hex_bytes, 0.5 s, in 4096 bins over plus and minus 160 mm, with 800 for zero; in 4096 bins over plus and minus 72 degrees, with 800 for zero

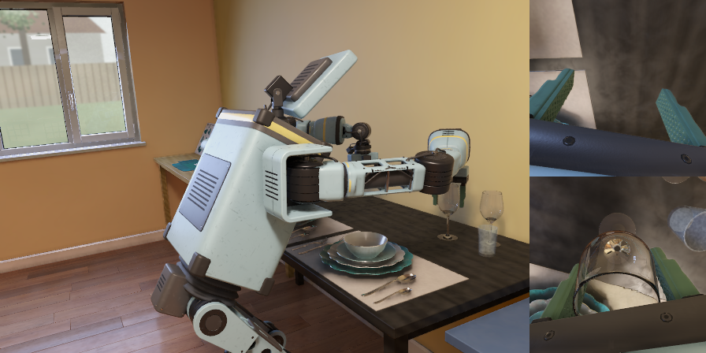R 578 407 1342, 1 100 1, 84 0 -54, 70. L 372 399 1645, 2 100 -10, 98 0 17, 92. Base. Camera 566, -1 21 98, 100 7 0

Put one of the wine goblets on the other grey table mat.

76C2786EA8087FB686714A3F8A759884D832B9E003800800800
